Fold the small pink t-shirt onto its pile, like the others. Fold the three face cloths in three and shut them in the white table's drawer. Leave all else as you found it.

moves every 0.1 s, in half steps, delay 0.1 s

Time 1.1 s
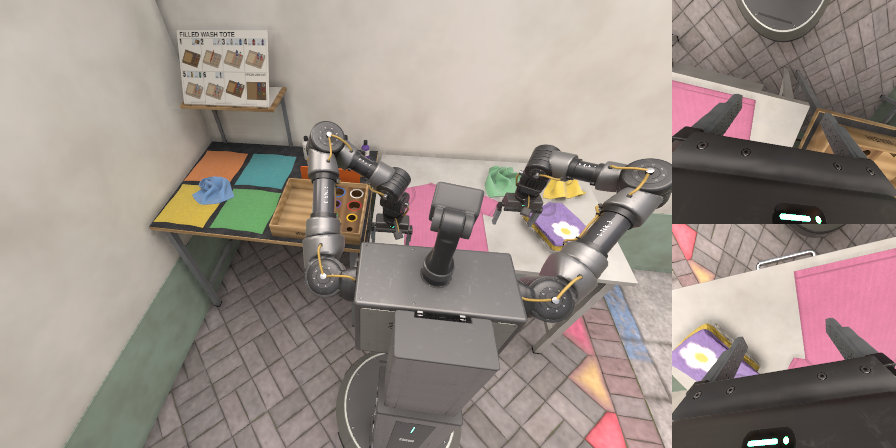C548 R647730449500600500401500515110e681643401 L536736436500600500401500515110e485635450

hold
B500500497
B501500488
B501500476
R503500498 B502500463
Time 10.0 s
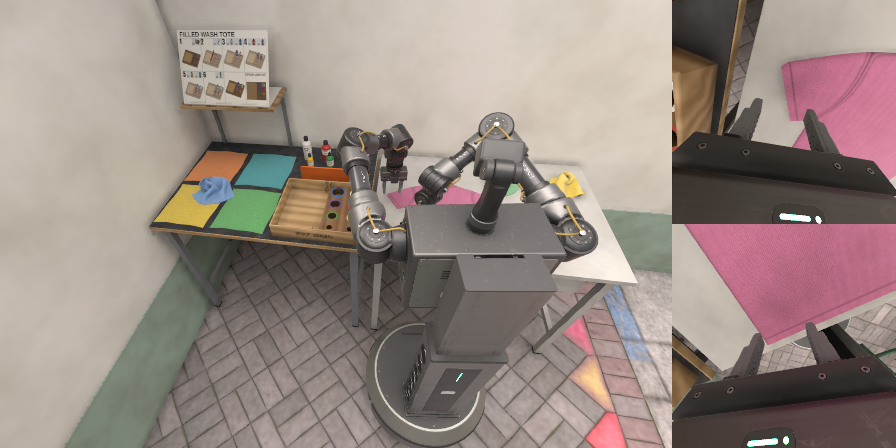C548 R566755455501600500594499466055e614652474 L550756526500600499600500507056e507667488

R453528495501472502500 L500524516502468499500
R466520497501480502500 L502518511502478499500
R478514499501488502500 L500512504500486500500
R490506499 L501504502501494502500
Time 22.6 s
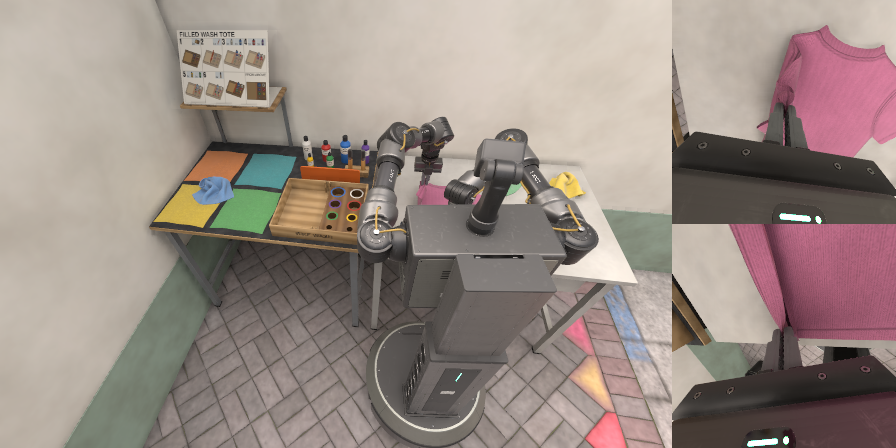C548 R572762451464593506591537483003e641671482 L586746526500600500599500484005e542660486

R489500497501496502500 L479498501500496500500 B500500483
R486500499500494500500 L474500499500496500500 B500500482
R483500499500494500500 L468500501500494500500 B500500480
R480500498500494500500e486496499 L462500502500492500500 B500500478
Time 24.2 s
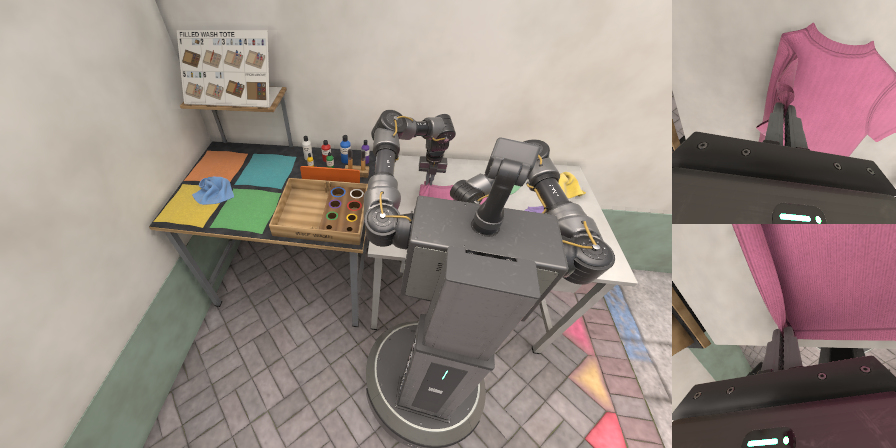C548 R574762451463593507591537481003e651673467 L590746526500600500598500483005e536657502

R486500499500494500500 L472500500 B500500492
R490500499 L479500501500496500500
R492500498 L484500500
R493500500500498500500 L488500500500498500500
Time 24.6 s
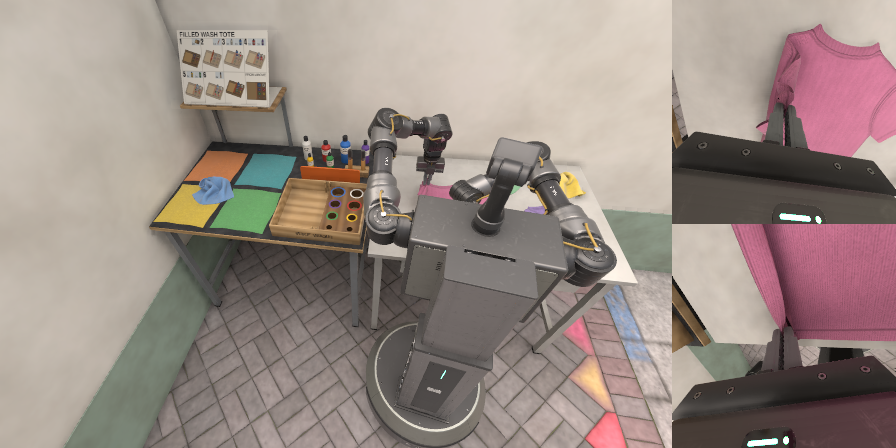C548 R573762451463593507591537482003e651673466 L587746526500600500599500484005e533657503

L490500499500498500500
R497500499
L496500500
R499498498
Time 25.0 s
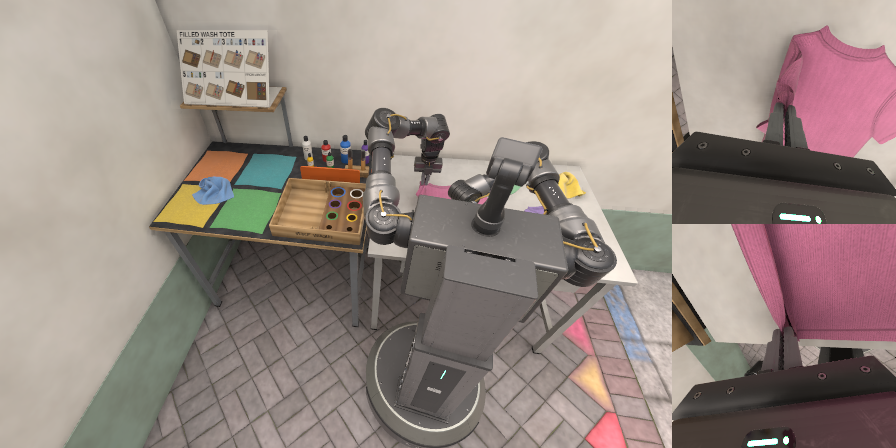C548 R572762451464593506591537483003e650673466 L585746526500600500599500485005e532657503

hold
hold
R500500500
hold
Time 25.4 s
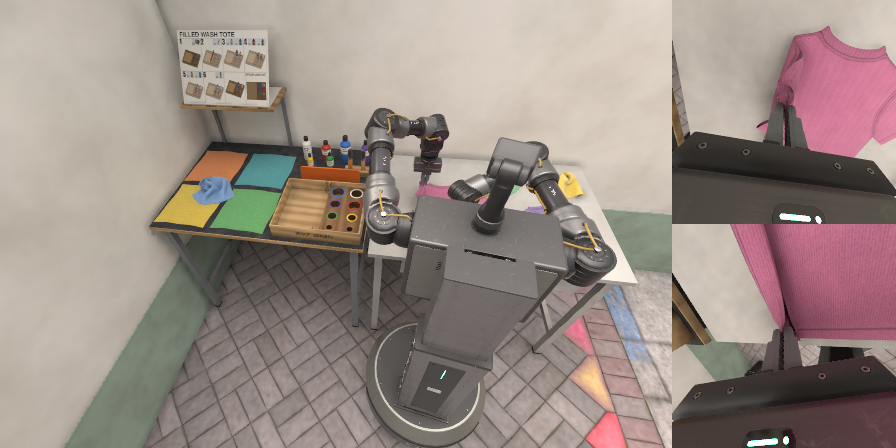C548 R571762451464593506591537483003e650673466 L585746526500600500599500485005e532657503

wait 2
R502500499501500502500 L508502498501504502500
R504500500500500504500 L517506497502508503500
R508502498501500509500 L531510493501512506500
R512502497503500512500 L542514491501518509500
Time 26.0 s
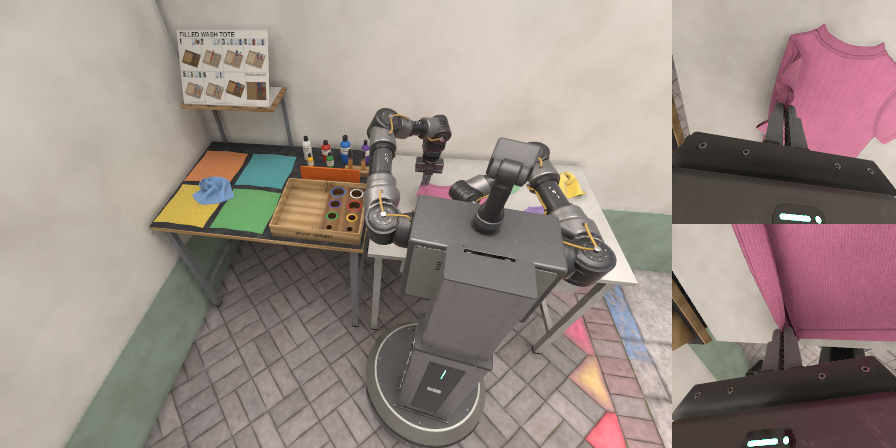C548 R572762451461592507590540483003e653675466 L588747526498600501598503480005e537657503

R514504496503500517500 L550518491502522511500
R515504498503500517500 L552520490503522512500
R512504497502500515500 L549520489503522512500
R511504498502500515500 L544522492503522512500
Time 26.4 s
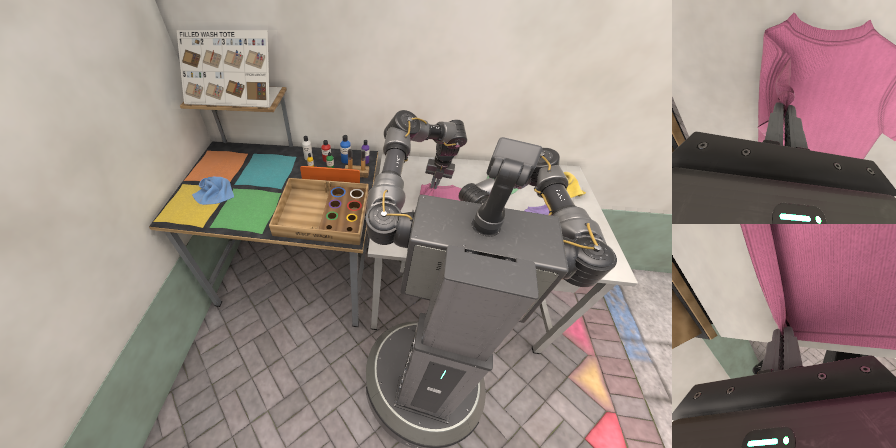C548 R575763450451587509585549484003e663681465 L599751524489599503593511465005e553660500

R510506497501500513500 L538526494504520514500
R511506498503500512500 L534530494505518516500
R509506499503500512500 L534536494508520516500
R508506498501500513500 L532540495509520518500
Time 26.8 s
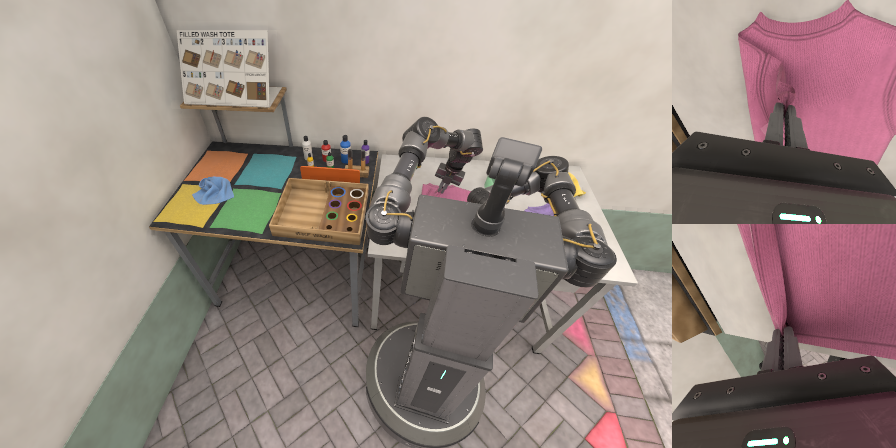C548 R577764450444582510581557485003e673689463 L606757523480598508585522453005e569665494

R506506499503500512500 L529542494510520520500
R506506499502500511500 L526536496509516518500
R503504498501500509500 L519528496506512515500
R502502499501500506500 L512518497505508509500
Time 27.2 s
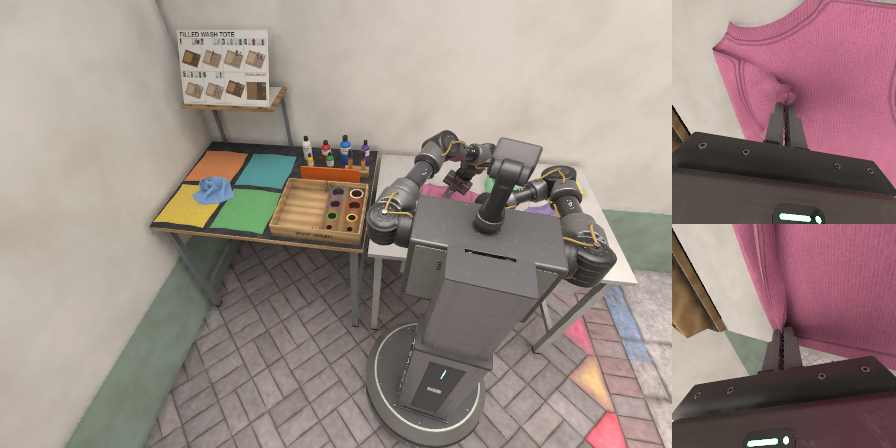C548 R578766450438577510576563486003e680696460 L612765522469594516576535445005e584673486

L504508500503504505500
L500502500501502502500
R500500500 L500500500
hold
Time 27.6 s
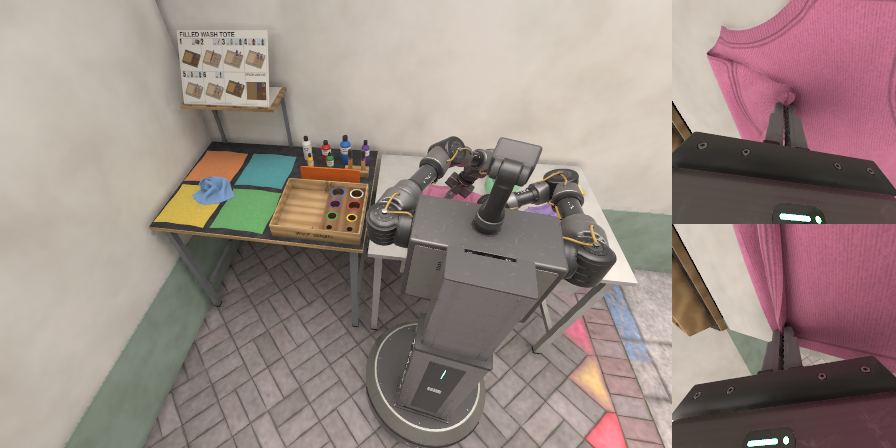C548 R578766450437577511576564486003e681697459 L612766522467593518574537444005e586674484

hold
hold
R500500500499500498510 L500500500499500498503
R500498500500500496514 L500500500498500497513
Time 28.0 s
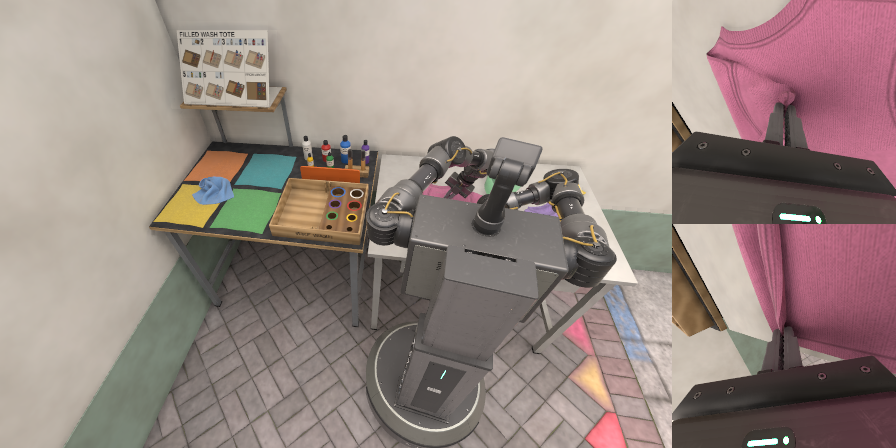C548 R579766450437577511576564486008e681696460 L613766521467593518574537444005e586674484

R502498499499500491500 L500500500496500493500
R504498500497500488509 L502500499495500491508
R506498499497500483500 L504498500494500490500
R508500498496500481505 L504498500493500488505
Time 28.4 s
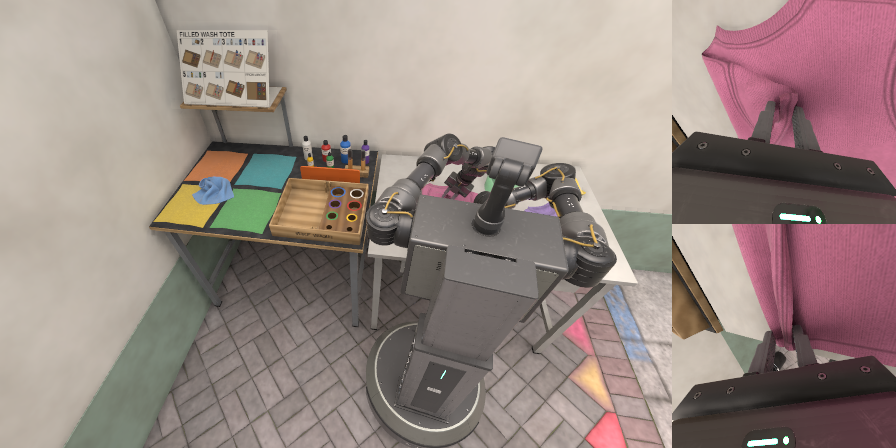C548 R579765450444582510581557485026e676690462 L613766521473595515576531442026e583673487

R511500498497500479500 L508498498495500487500
R515500498496500477503 L511498496495500487504
R519500496496500474500e443442513 L514498492492500486500
R523500496495500473500e442444509 L515498491492500486500
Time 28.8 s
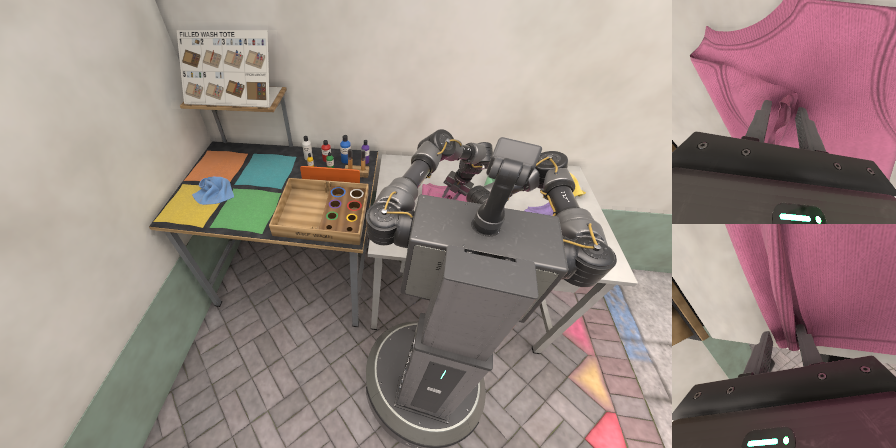C548 R582765449458590507589543484034e665679465 L615766521482598510578521441035e577671490

R521500497496500477500e454456504 L514500492494500490500
R515502498497500483500 L510500494495500491500
R509500499
R503500498500500496503
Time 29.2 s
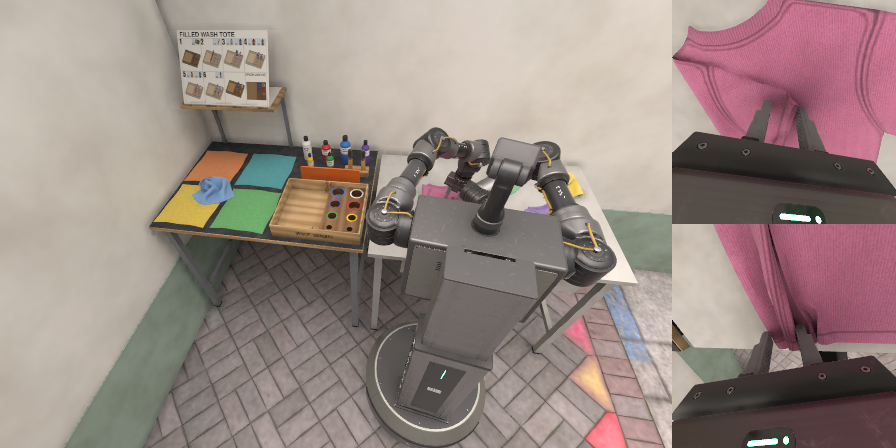C548 R586766449469595505593531483034e659673466 L617765519488599507579514441035e574671492

R501500497499500498503
hold
R500500500500500500497
hold
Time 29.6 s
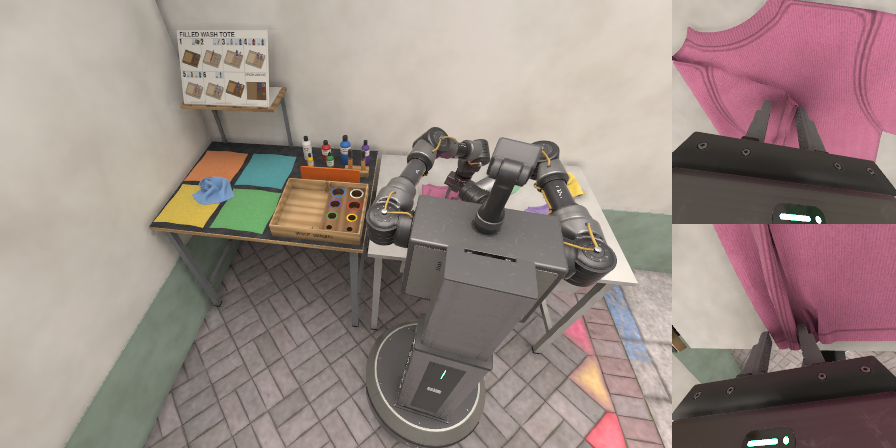C548 R586766448470595505594531483034e658673466 L617765519488599507579514441035e574671492

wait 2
R498502501 L500496500499500498500
R498506501 L500490500
R500510500 L500480500497500495500
R499510498 L500474500496500493500
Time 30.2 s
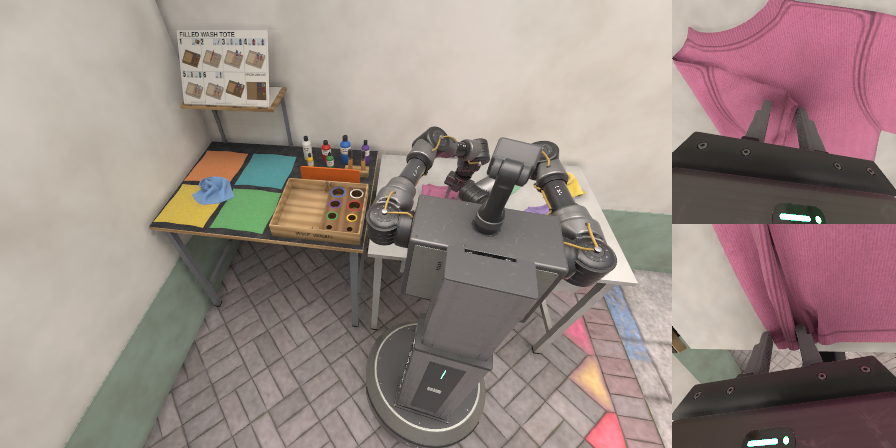C548 R586766449470595505594531483034e658674466 L617764519489599506579513440035e573670493

R497506499 L500472500496500493500
R493504500 L500472500497500495504
R487504501 L499466498497498495500
R480504502 L495460496496498493506
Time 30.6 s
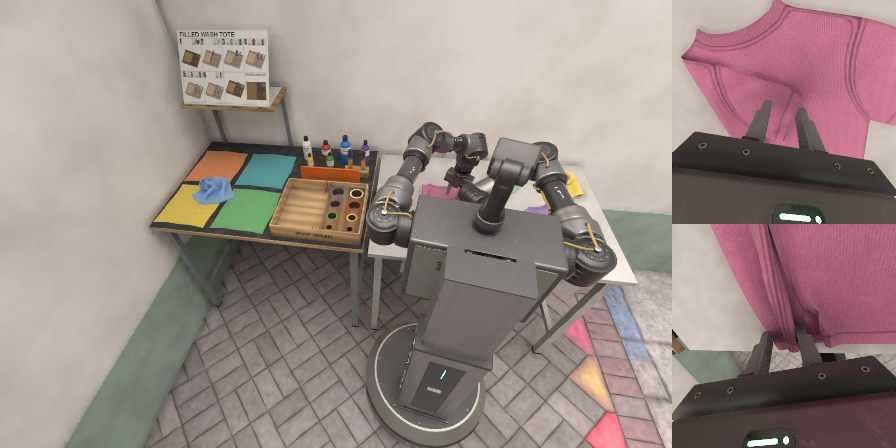C548 R585767449470595505594530483034e656674466 L617758519493600504580507440039e569665495

R476504503 L493454492496496493500
R476504503 L492450491497496495505
R479504503 L491452489497496495500
R479504503 L492456491497496495503
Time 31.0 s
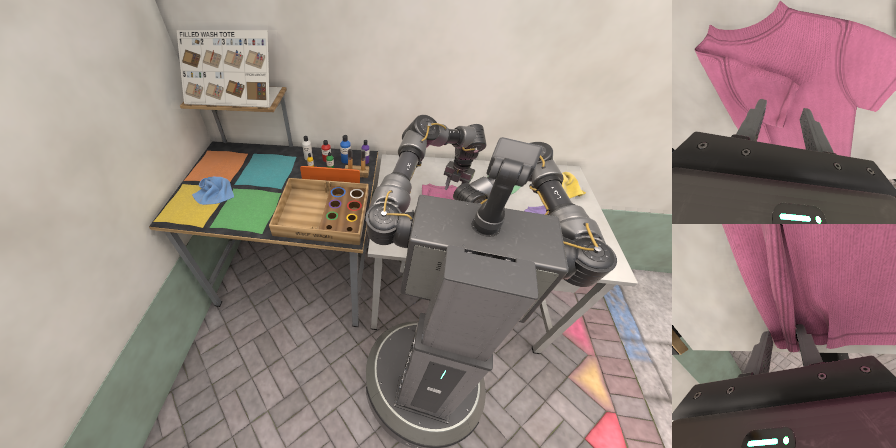C548 R581767449470595505594530483034e652674466 L616748518498600501582503442048e562659496

R483504503 L493466492498496497500
R487504501 L493476497
L498490497
hold
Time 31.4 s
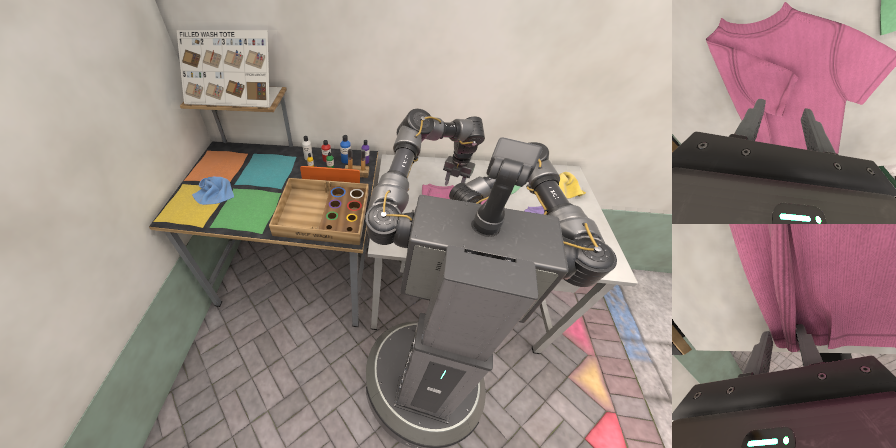C548 R578767450470595505594530483034e650674466 L615742516500600500583500444051e559655497

L500500500
hold
hold
hold
R500498500499500498500
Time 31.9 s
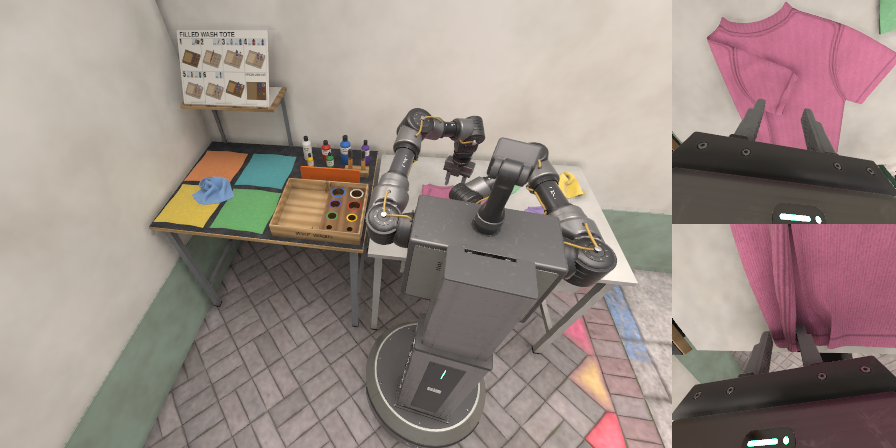C548 R578767450470595505594530483034e650674466 L615742516500600500583500444051e559655497

R500490500498500497500
R499482498498500492500
R499474498499500487500
R502476499498500485500
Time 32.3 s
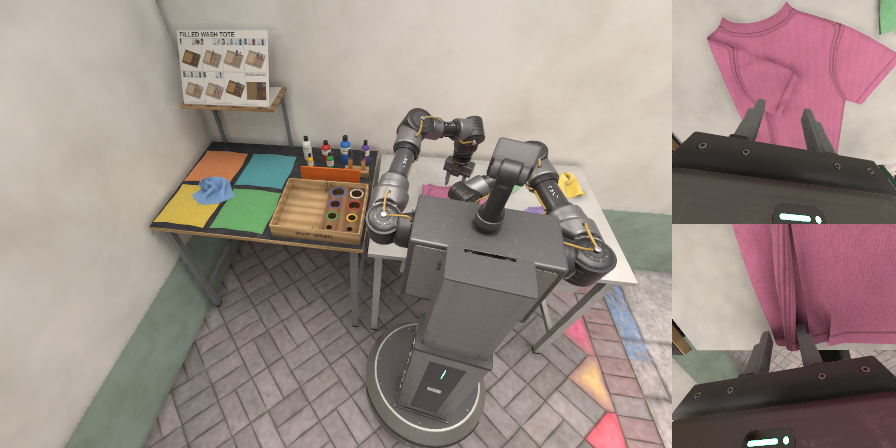C548 R578764450474597504595526482034e646669466 L615742516500600500583500444051e559655497

R503482498497500483500
R512490497497500483500
R520498495496500481497
R533502492496500481500
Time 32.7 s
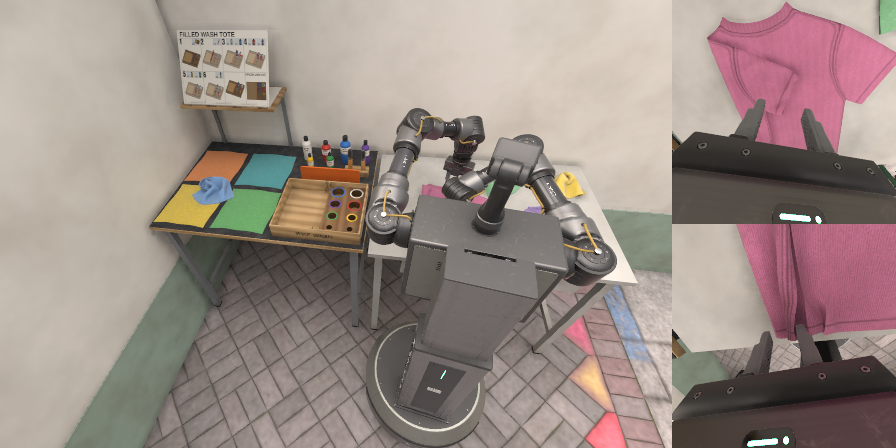C548 R580761449486599502597514482034e640664465 L615742516500600500583500444051e559655497

R539502488498498480496e480480493
R535500488498500485500 Le499494498
R525500492498500489500
R516502495499500494500
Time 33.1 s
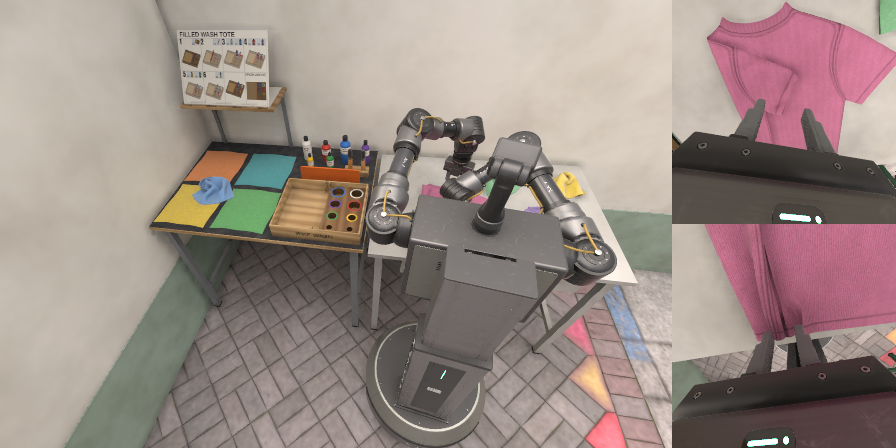C548 R587761447498600500598502482030e638661464 L615742516500600500583500444051e559654496

R506502499
hold
hold
R508488502 L491500496500498500500
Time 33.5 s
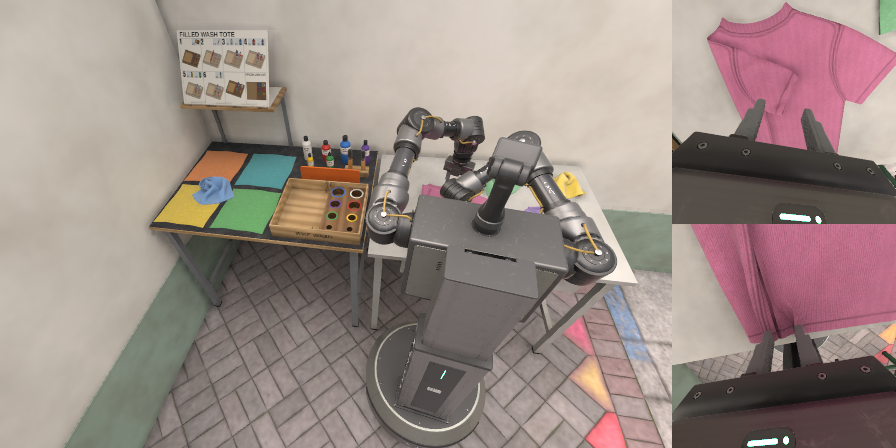C548 R588762447500600500598500482030e638661464 L615742516500600500583500444051e559655496

R517476506500502500500 L479500492500496500494
R529462510500504500500 L461500486500496500500
R540452516500506500500 L448500480500494500489
R547454521500508500500 L434502472500492500500
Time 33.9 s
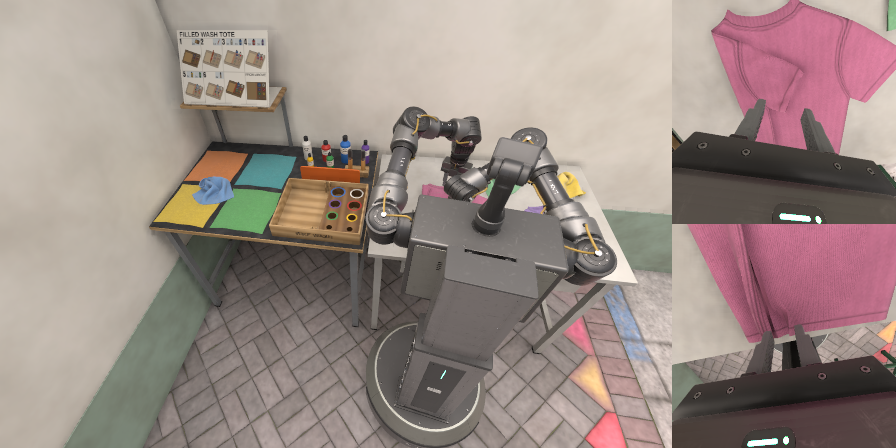C548 R592756449500600500598500480030e645655463 L609742514500600500584500446040e551654499

R552464525500508500500 L431502467500492500495
R562478530500510500500 L431502462500490500500e430478507
R572488539500512500503 L433504458500490500495e440474501
R584494547499514498500 L445504454498490501500e447484501
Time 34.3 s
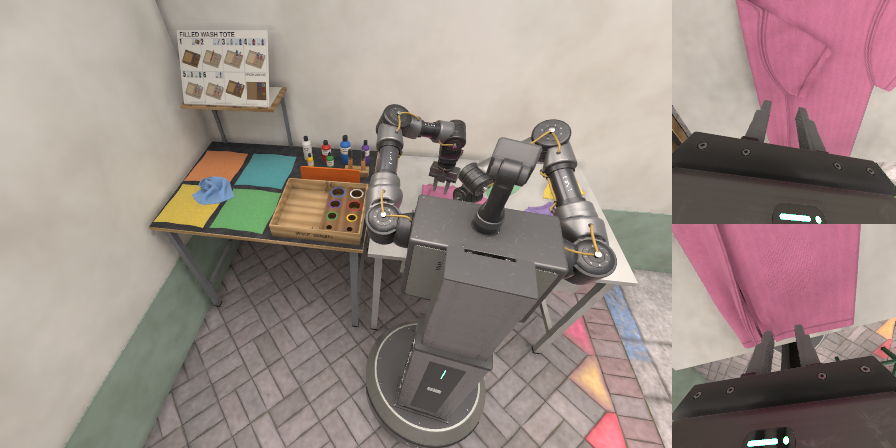C548 R604749455500600500596500474030e660651461 L595743507500600501588500452030e536650501

R593494558499516498504 L458504453498490501495e460496503
R605494570500520500500 L468504447498490501500e473498502
R611494576500522500500 L476508437498490501495e485502502
R612496578500522500500 L480512428498490501500e492502502
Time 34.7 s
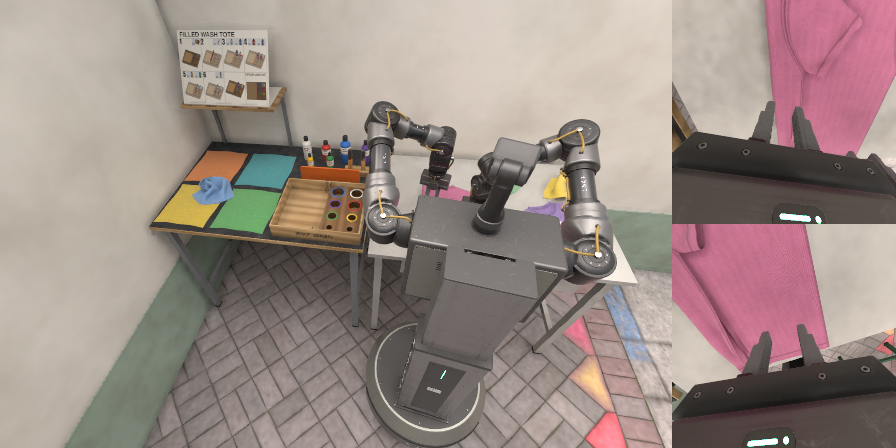C548 R624748468500600500592500462036e680650456 L586744496500600501591500459020e530650501

R608496580502522499505 L480516419500490500494
R601498579502522499500 L477518411500488500500
R590498577502520499500e535504484 L477520407498488501496
R574500570500518500500e515502494 L479522410498488501500
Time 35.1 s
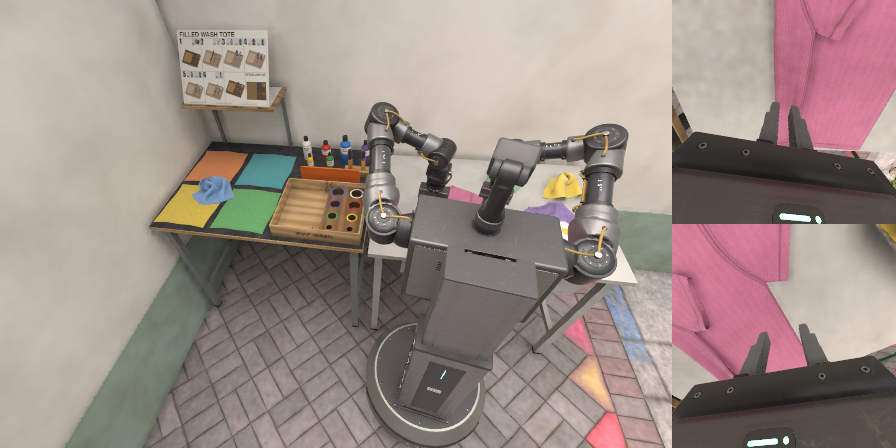C548 R646747484500600500585500447041e692652451 L582747479500600501594500466010e533652502

R558500561500516500500 L481524414498488501500
R540510551502512499500 L484522426500490500500
R526518540502508499500 L489520439499494498500e555490486
R519524535502508499500 L493520441497496499497e588416448
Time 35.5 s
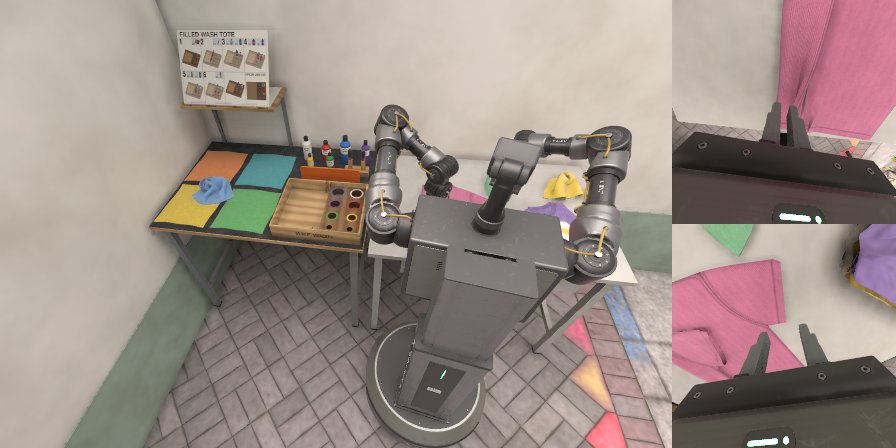C548 R657748496499600500579500439041e692654452 L578752462500600501596500473010e543653501

R515524528502506499500 L494518448495500503500e626356395
R514526520502504499500 L495508475499496503500e639346354
R512524516502504499500 L497500499502494499500e601398377
R509526518500504500500 L497498507502494499500e556452427
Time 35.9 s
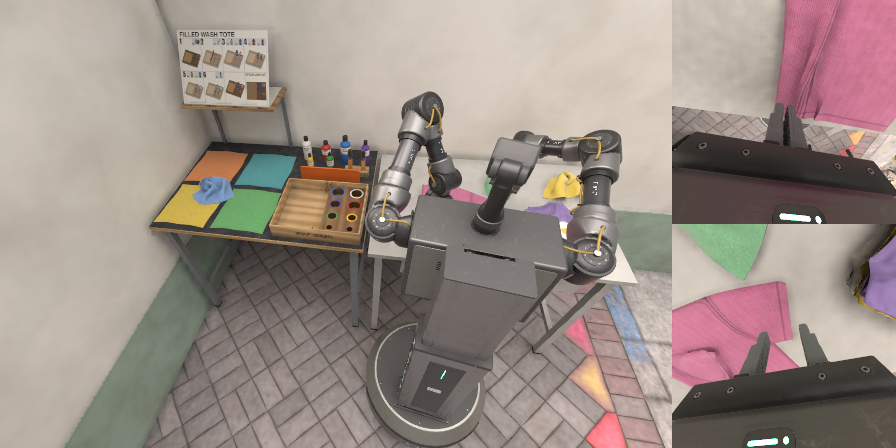C548 R661754502500600500577500436041e690659454 L577755454499600500597501476004e569627477

R503524517 L496504505e529484466
R502512511 Le512496488
hold
R501498497502502499500
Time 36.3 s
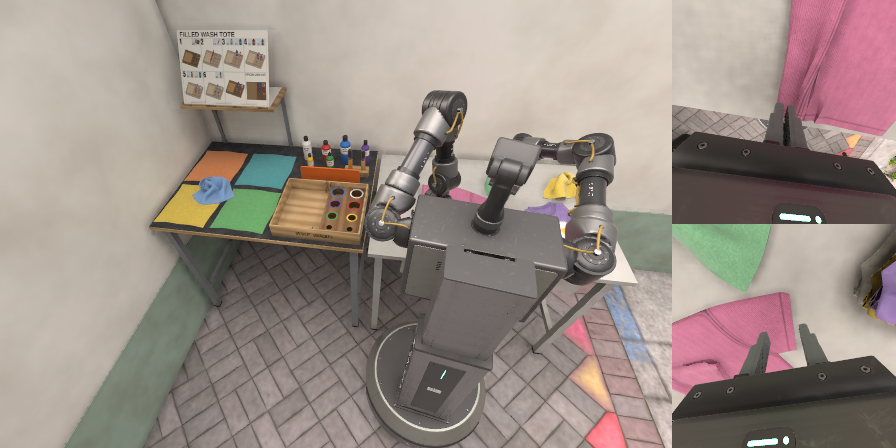C548 R662757505500600499576500435041e689661455 L576755455499600500597501478004e573625472

hold
hold
hold
hold
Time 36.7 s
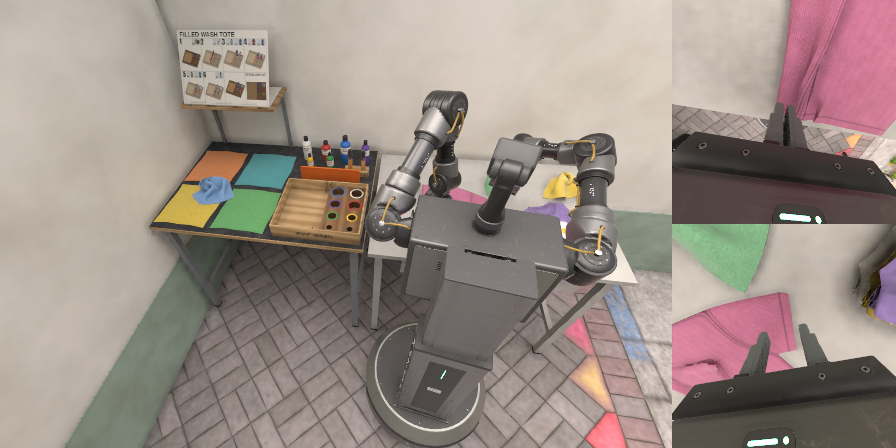C548 R661757504500600500575500434041e689661455 L577755455499600500597501478004e573625472

R500500500
R500502500e499498503 L499500498e502504511
Re498494504 Le505506520
Re499490505 L500502500e509508527
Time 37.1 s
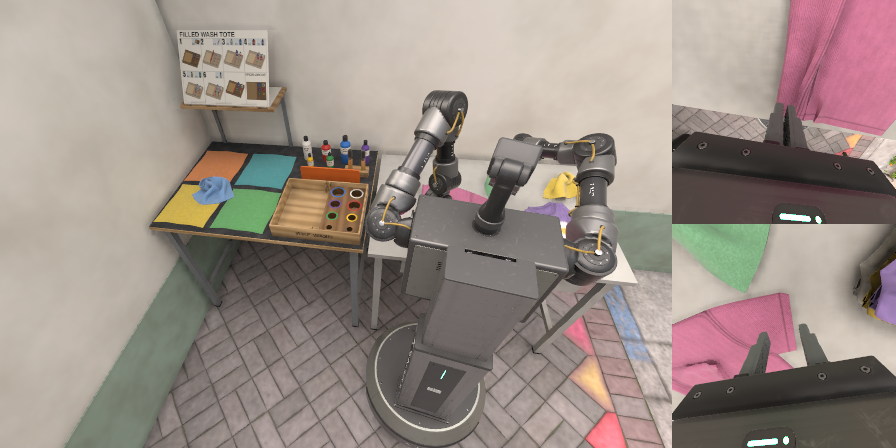C548 R662757504500600500575500434041e689660456 L576755455499600500597501478004e573626474

Re499490505 Le509512530
Re499490505 Le507512531
Re497490507 Le504512530
Re497488507 L500500500e503512528
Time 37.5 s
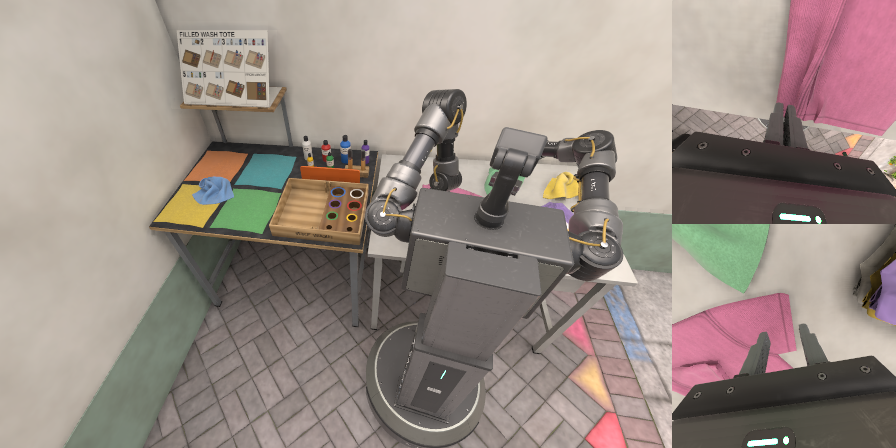C548 R662758504500600500575500434041e688658457 L577756455499600500597501478004e574628480

Re496490505 Le502512527
R500498500e496490505 Le503510524
Re498490504 Le502508520
Re498492504 L500498500e502506515
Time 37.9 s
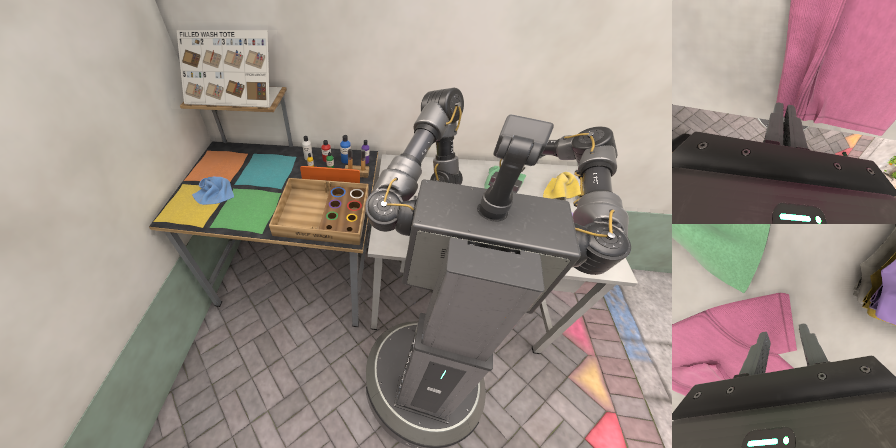C548 R662757504500600500575500434041e688656458 L577756455499600500597501478004e575631485

hold
hold
hold
hold
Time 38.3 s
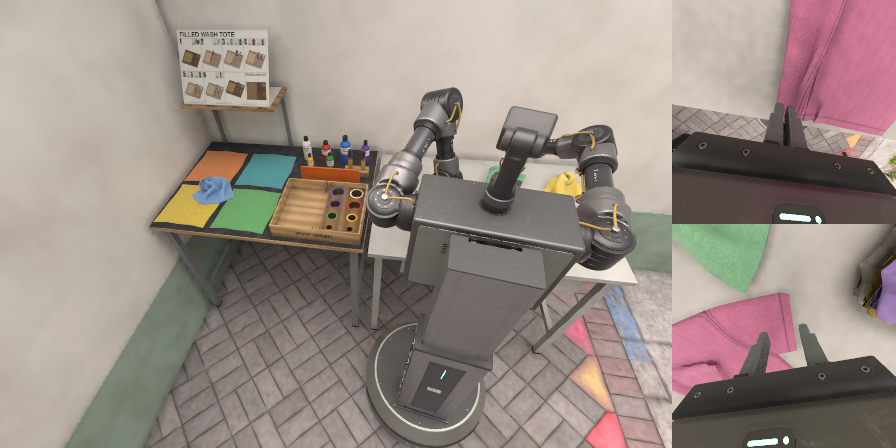C548 R662758504500600500575500434041e688656458 L577755455499600500597501478004e575631486

hold
R500500500 L500504496
R501502502 L498510492e497518514
R504506502 L497518488498498501500e492538521
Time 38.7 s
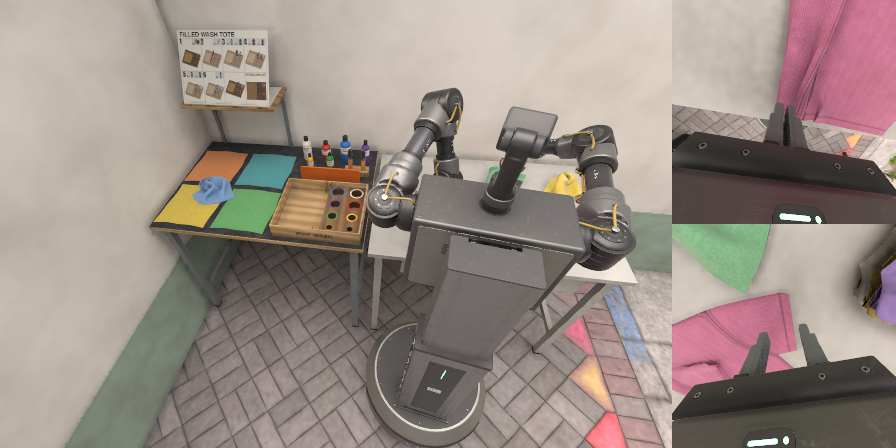C548 R662758504500600500575500434041e687656458 L576756454499600500597501477004e575633487

R504508502 L498524485499496498500e492552521
R504512502500502500500 L499528482499496498500e493556520
R505512504 L498528480500496500500e496560516
R507512503500502500500 L500528484e500556512
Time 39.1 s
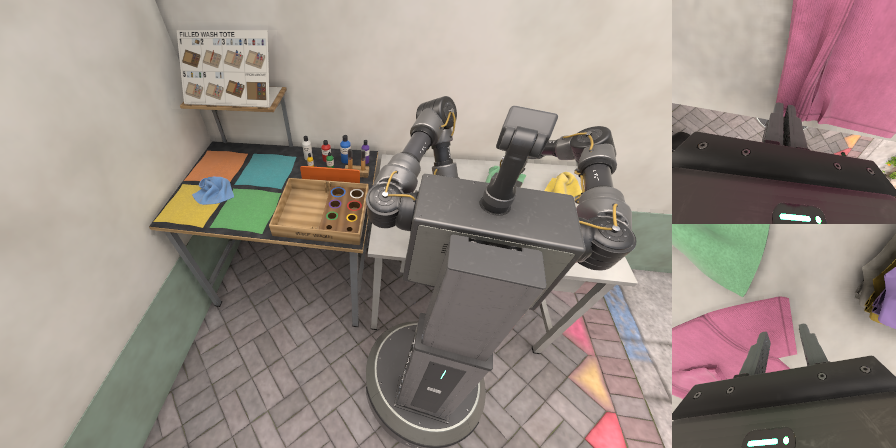C548 R663760505500600500575500434041e687657458 L576762451500600499598500480004e573644491

R507512503 L499526487502498499500e501550509
R507510503500502500500 L499522494e494536510
R504510502 L498518497e488532512
R504506502 L499514498e489530509
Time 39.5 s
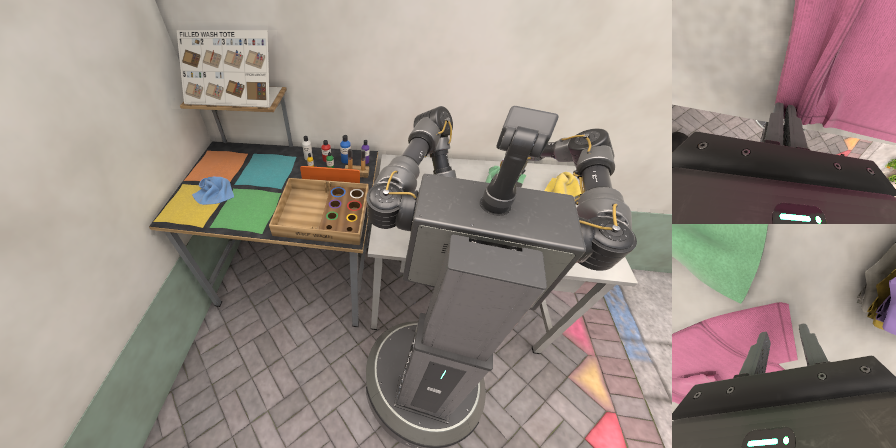C548 R664762506500600500574500433041e687659459 L576767449500600500598500481004e572653494

R501504502 L500512500500500500497e491526508
L500506500e493512504
R500500500 Le497502502
L499502498500500500509
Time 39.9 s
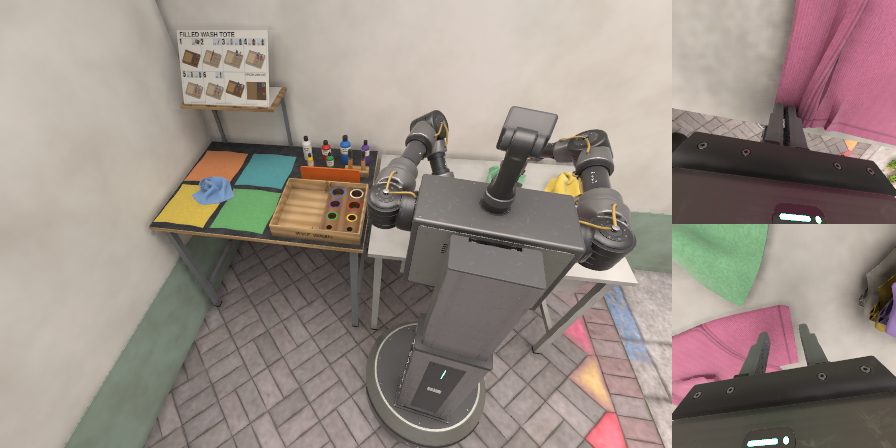C548 R664763506500600500574500433041e687660459 L576768449500600500598500481004e571656495

hold
hold
L500500500
hold
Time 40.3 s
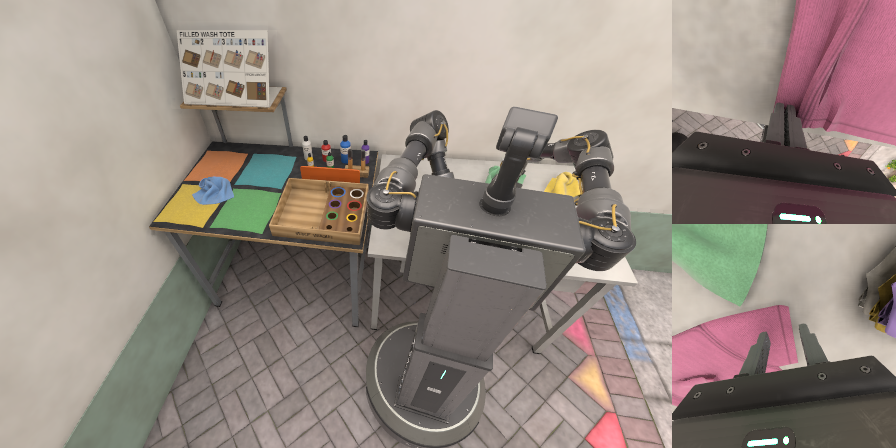C548 R664763506500600500574500433041e687660459 L576768449500600500598500481003e571656495

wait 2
L502502499499500498505e488508507
L502502499498500497513e478516513
L504502500e481518511
L509502499501500497518e490516506
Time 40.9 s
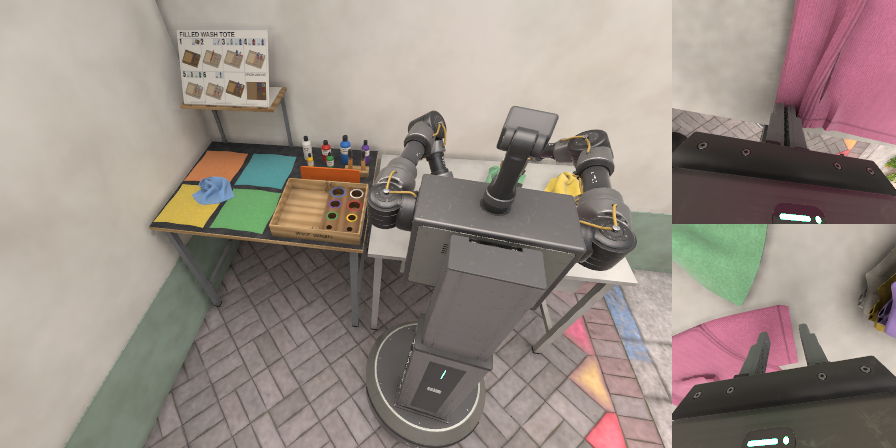C548 R664763506500600500574500433041e687660459 L576768449501600499598499481014e568658496

L512502497e496518505
L512502497500500500510e495516503
L511500498499500498500e494512506
L511500498501500497509e496514505
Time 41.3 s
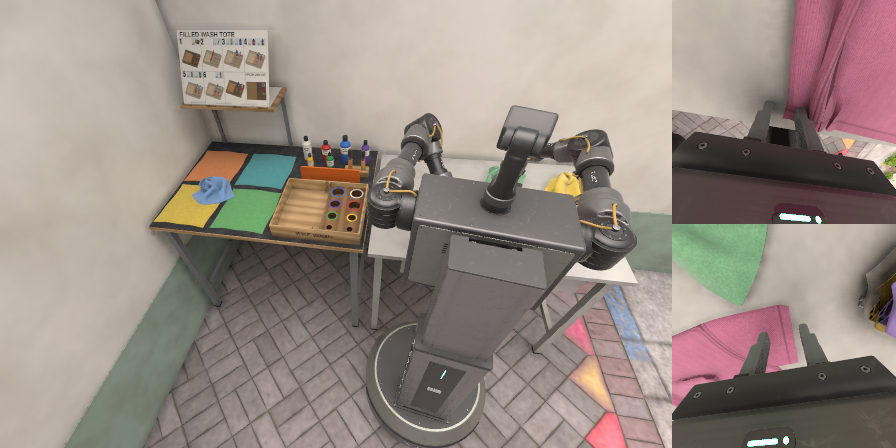C548 R664763506500600500574500433041e687660459 L578768448502600499598498481035e566661497

L511500498e496516505
L511500496500500500509e497516502
L511502496e498516504
L512502497499500498509e495512503
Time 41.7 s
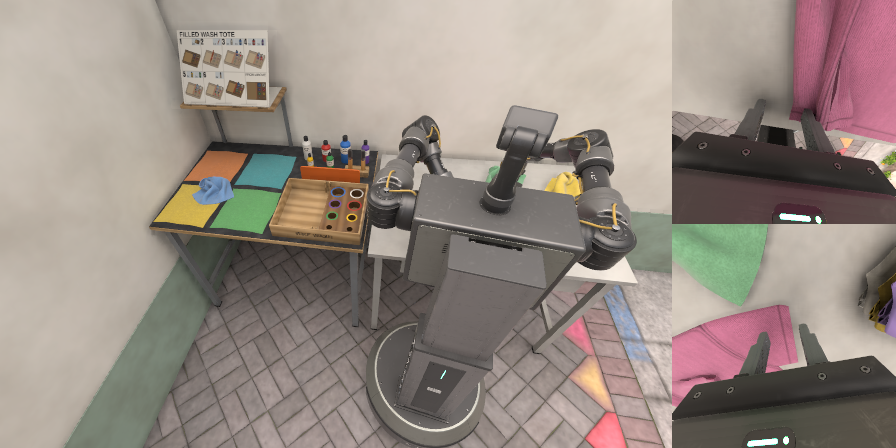C548 R664763506500600500574500433041e687660459 L581768448503600499598497481053e565664498

L511500498e497508502
L511498498e502504499
Le502504496
hold
